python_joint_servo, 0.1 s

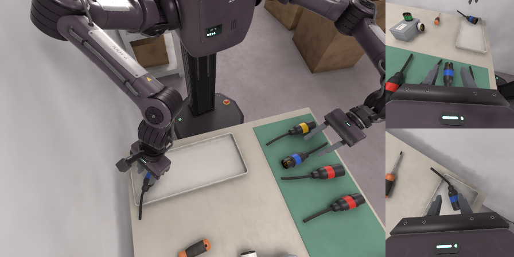R joints -39 137 26 105 -72 9 17, 487 -412 135, 8 -38 -92, -88 -46 11, 40. L joints 71 42 -66 69 -68 33 -149, 598 114 119, 3 -83 -55, -100 -4 0, 54. Torso joints 651. Camera 728 -309 757, -47 12 -87, 37 93 -7
right.servo_j([-0.677, 2.395, 0.450, 1.828, -1.252, 0.151, 0.289])
right.gripper.move(0.040)
left.servo_j([1.242, 0.734, -1.157, 1.198, -1.192, 0.584, -2.605])
left.gripper.move(0.054)
torso.move(0.651)

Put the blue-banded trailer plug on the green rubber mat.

right.servo_j([-0.679, 2.396, 0.450, 1.827, -1.250, 0.150, 0.289])
left.servo_j([1.295, 0.759, -1.202, 1.205, -1.191, 0.630, -2.588])
